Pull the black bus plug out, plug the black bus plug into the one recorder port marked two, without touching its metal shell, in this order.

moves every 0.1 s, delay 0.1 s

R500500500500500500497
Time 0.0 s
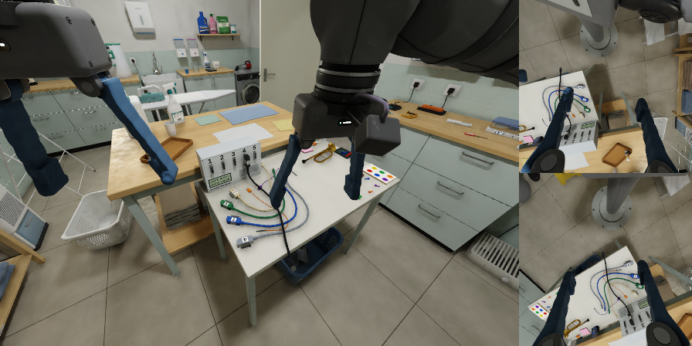C538 R523559307500600500401500487124e604513302 L452540297500600500401500487124e381487253

R499502506501499500500
R496506515503498501491
R493512527506497502500
R490518539509496503484
R488523549512495504500
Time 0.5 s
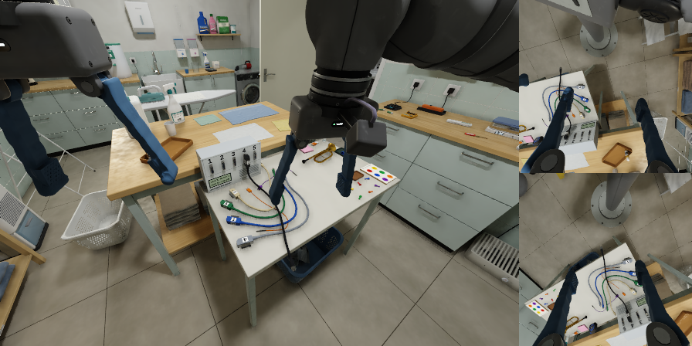C538 R522561312499600503401499485108e604514303 L452540297500600500401500487124e381487253

R486526558514494505492
R484528563515494506500
R483529566516493506493
R483529566516493506500
R483529566517493506493
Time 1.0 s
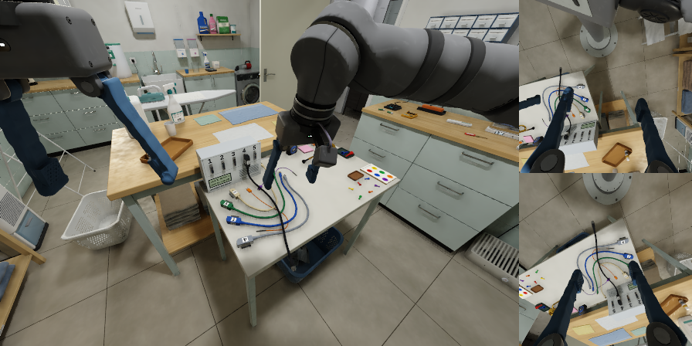C538 R515573337491597522403496476093e603522308 L452540297500600500401500487124e381487253

R483529566517493506500
R482530566517493506493
R482530566517493506500e496535514
R482530566517493506492e496538514
R482530566517493506500
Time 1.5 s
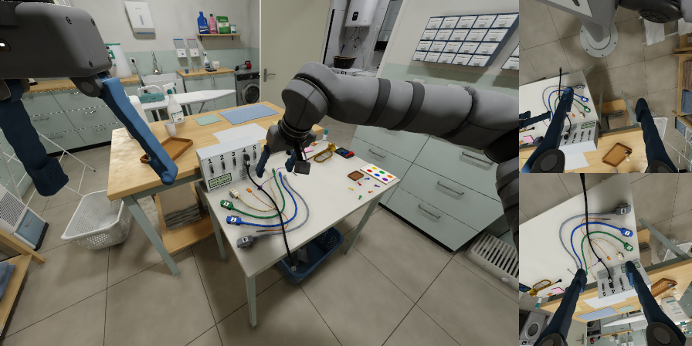C538 R510583360482590539406495467074e602531312 L452540297500600500401500487124e381487253

R482530565517493506493
R481531565517493506500
R481531564517493506493
R480532564517493506500
R480532564516493506495
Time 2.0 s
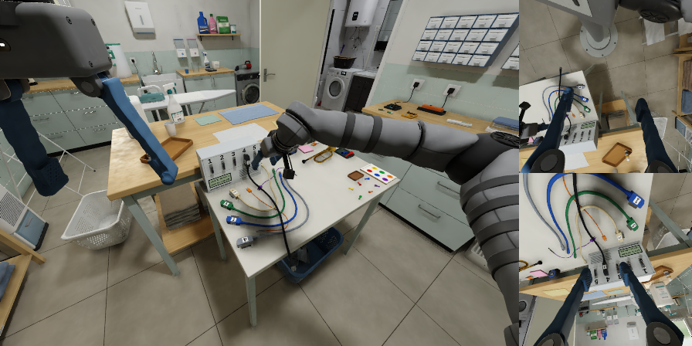C538 R502595386471579555410497457057e598546317 L452540297500600500401500487124e381487253

R480533563515493506500
R480533562514494505500e477537509
R481533557511496504500e472528510
R482530551
R484527542
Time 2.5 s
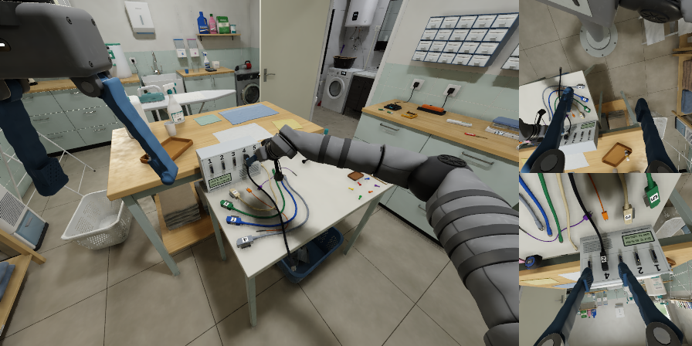C538 R494609412462566565414500449052e588561322 L452540297500600500401500487124e381486253

R486522534
R489518525
R491513518
R494509512
R496506508
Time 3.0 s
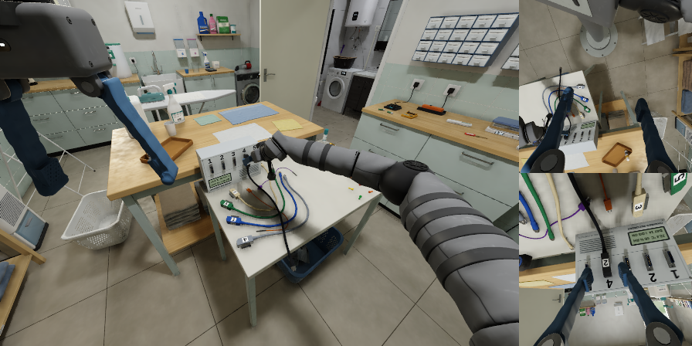C538 R490616421461565566414500449052e579565324 L452540297500600500401500487124e381486253

hold
R499502502
R500501501
hold
hold
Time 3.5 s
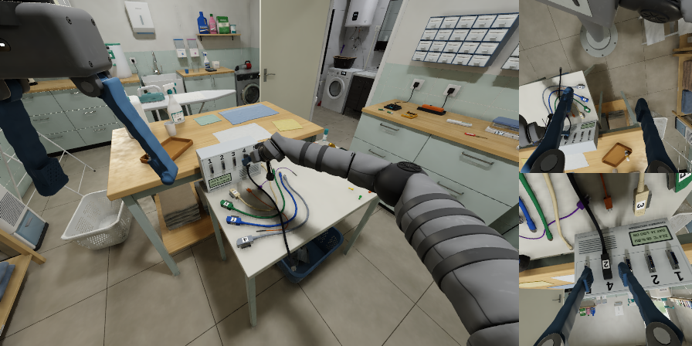C538 R490617423461565566414500449052e577567324 L452540297500600500401500487124e381487253

R499501501500499500489
R495506506
R491513511501499500488
R489516514
R490516513
R493511511
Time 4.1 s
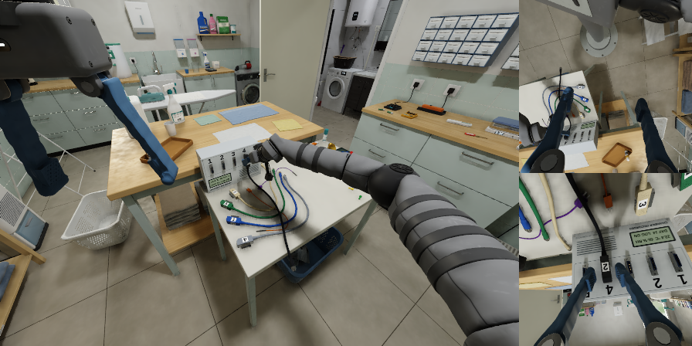C538 R487621426461564566414500448040e571569325 L452540297500600500401500487124e381487253

R495507507
R497504504
hold
hold
R500501501500500500460
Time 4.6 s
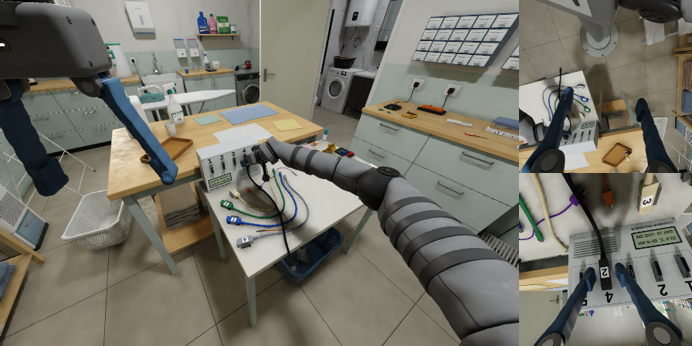C538 R485623428461564566414500448040e568571325 L452540297500600500401500487124e381487253

hold
hold
hold
hold
hold
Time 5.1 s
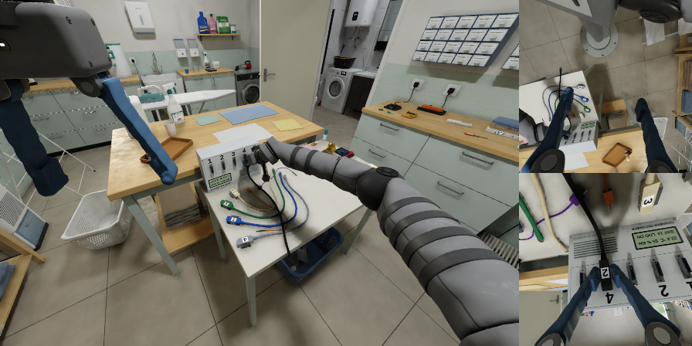C538 R486623429461564566414500448019e568571325 L452540297500600500401500487124e381487253

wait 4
R502500497
R504500495
R506500492
R507500489
R508500486500500500500e518493499
R508500486e518490499
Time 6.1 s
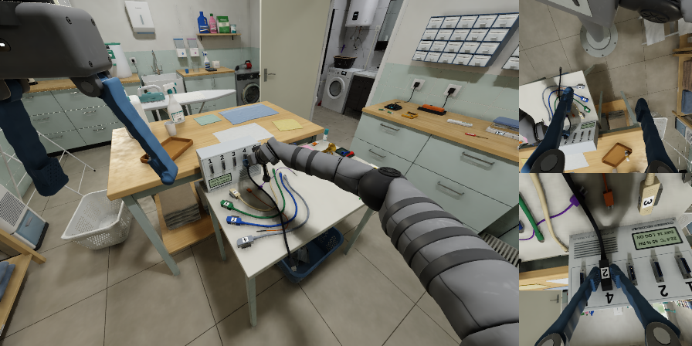C538 R487623425460564566414500448018e572570322 L453540294500600500401500486124e383486250

R506500490
hold
R501500498
hold
hold
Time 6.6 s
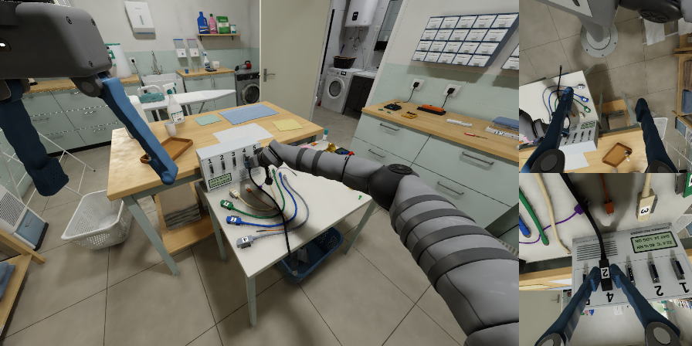C538 R488623424461564566414501448018e574568325 L452540297500600500401500487124e381487253

hold
R495491497
R488484493
R475478485
R464479477
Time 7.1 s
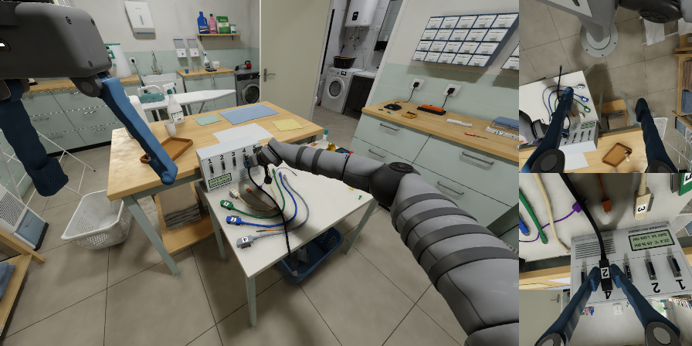C538 R485620422460564566414500448018e573566325 L452540297500600500401500487124e381487253

R456488471
R453499469
R457509473
R464515480
R474516488
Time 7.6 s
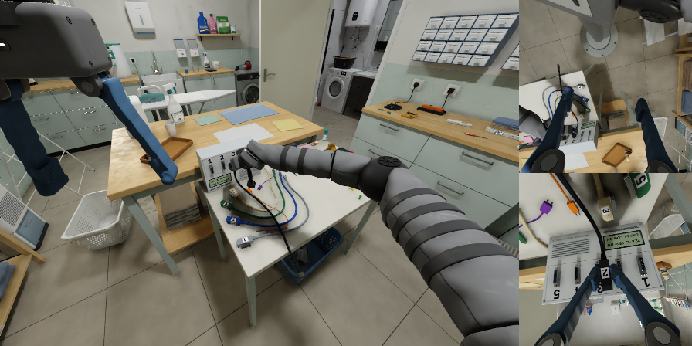C538 R469619412461564566414501448018e565565326 L452540297500600500401500487124e381487253

R481514494
R488510499
R493507501
R496504502
hold
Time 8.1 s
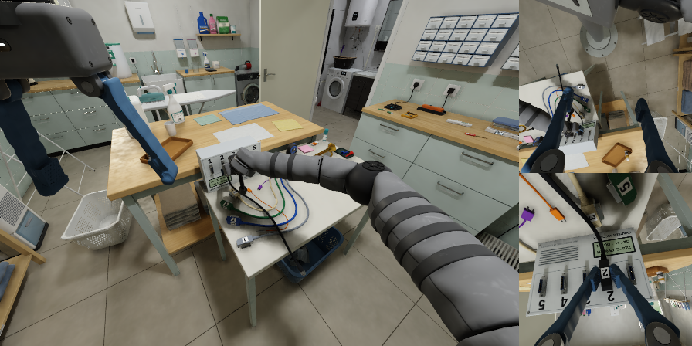C538 R464623411461564566414501448018e561567326 L452540297500600500401500487124e381487253

hold
R499500501
hold
hold
hold
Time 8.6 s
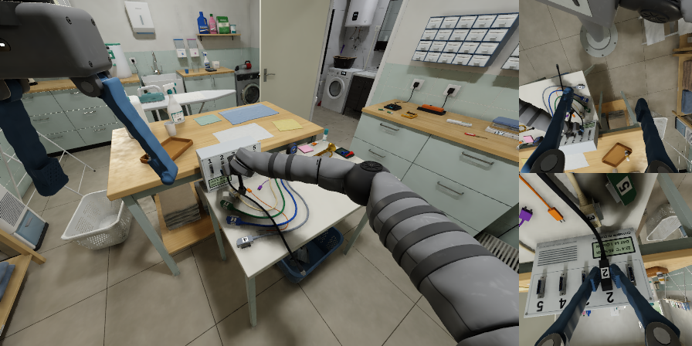C538 R463623411461564566414501448018e559567326 L452540297500600500401500487124e381487253

hold
R499500502
R498500504
R497500506
R496500506500500501500
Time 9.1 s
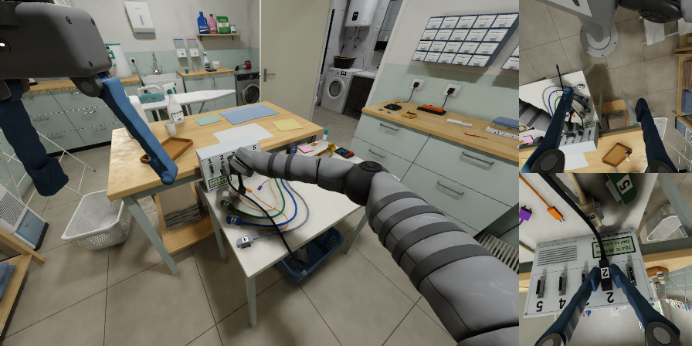C538 R463623412461564566414501448018e559567326 L452540297500600500401500487124e381487253

R495500508
R494500510
R493500511
R493500512
R493500512
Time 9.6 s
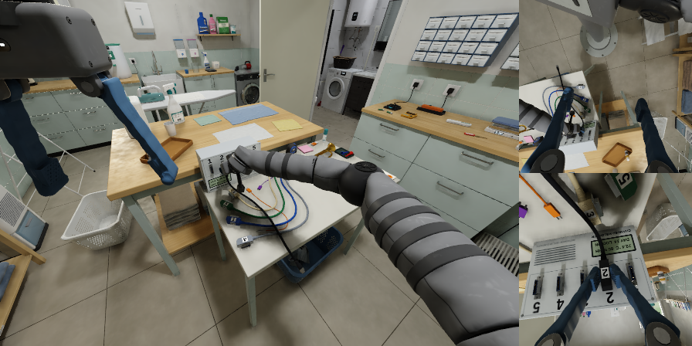C538 R461623415460564566414500448018e556568326 L452540297500600500401500487124e381487254

R494500510
hold
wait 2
R496500507
R498500504
R499500502
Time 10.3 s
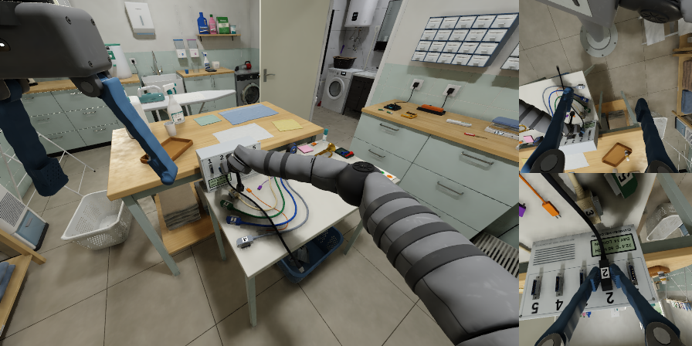C538 R461623415461564566414500449018e555568326 L452540297500600500401500487124e381487254

R500500500
R500500499
R501500498
hold
hold
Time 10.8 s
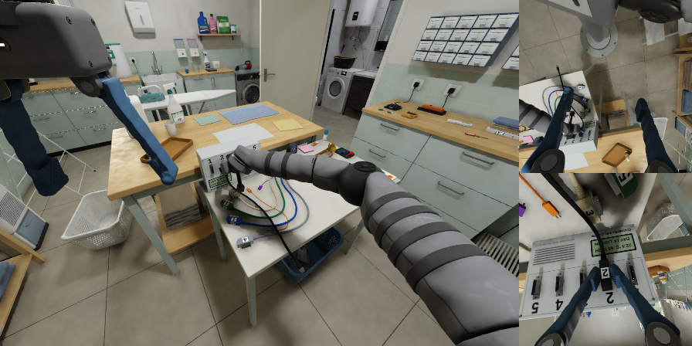C538 R462623414461564566414500449018e556568326 L452540297500600500401500487124e381487253

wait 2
R500500499500500500528
R500499499500500500529
R502496496
R506491492500500500532
R511484485
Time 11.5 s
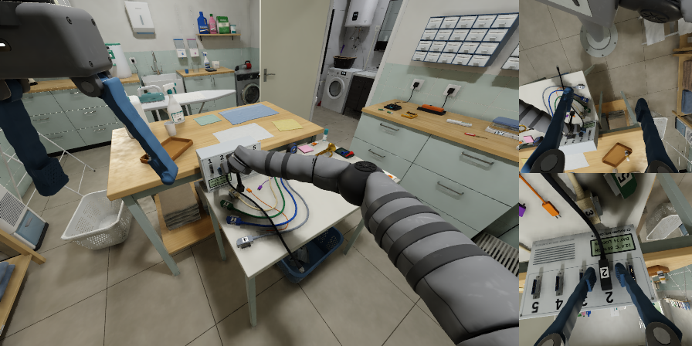C538 R462622413460564566414500448051e557567326 L452540297500600500401500487124e381487253

R515477478500500500504e529487501
R517470471
R520465467500500500505
R522461465
R522461464
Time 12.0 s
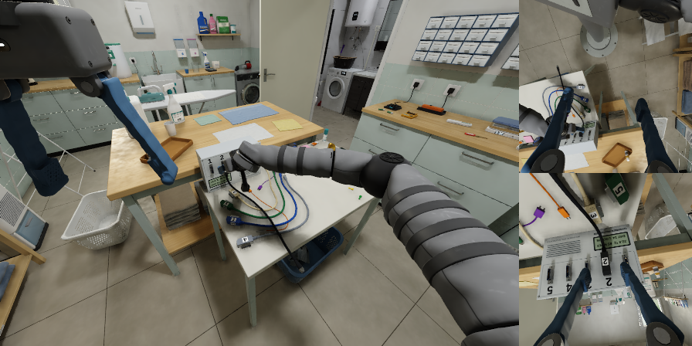C538 R469611403460563566414500449060e570560326 L452540297500600500401500487124e381487253

R520465467
R517470472
R513477479
R509484485
R505490491
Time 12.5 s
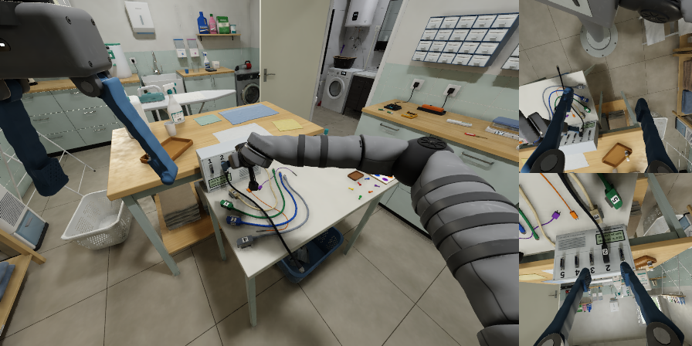C538 R475600392460564566414500449060e580551324 L452540297500600500401500487124e381487253

R503494495
hold
hold
hold
hold
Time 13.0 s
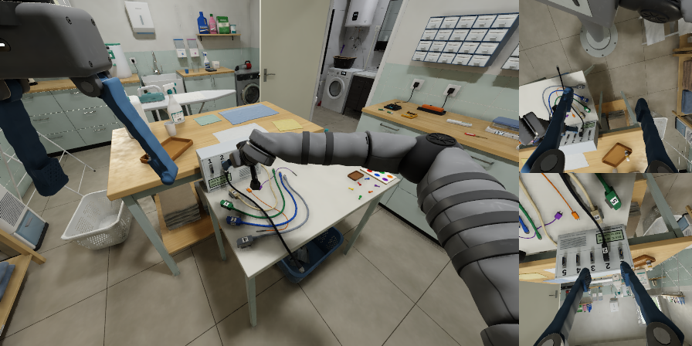C538 R476598391460564566414500449060e581550324 L452540297500600500401500487124e381487253

hold
hold
hold
hold
hold
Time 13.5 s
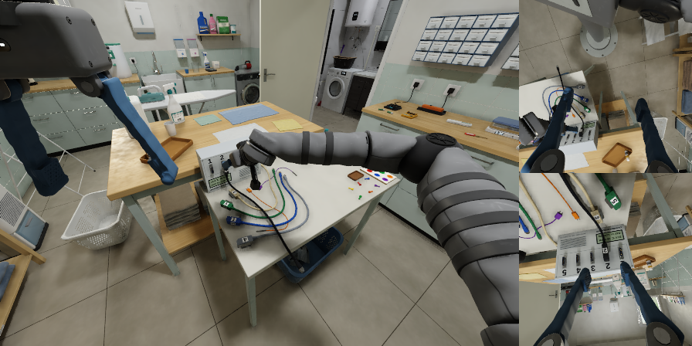C538 R476598391460564566414500449060e581550324 L452540297500600500401500487124e381487253

hold
hold
hold
hold
hold
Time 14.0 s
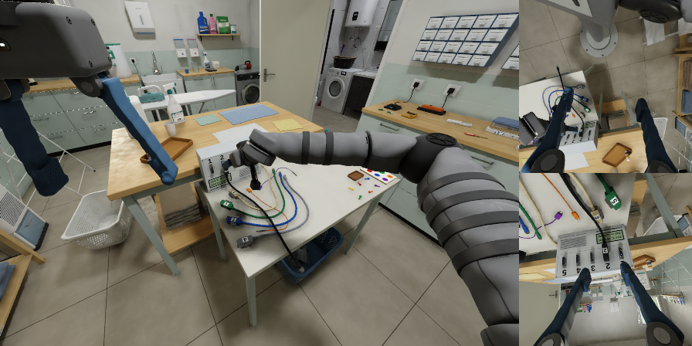C538 R476598391460564566414500449060e581550324 L452540297500600500401500487124e381487253

done
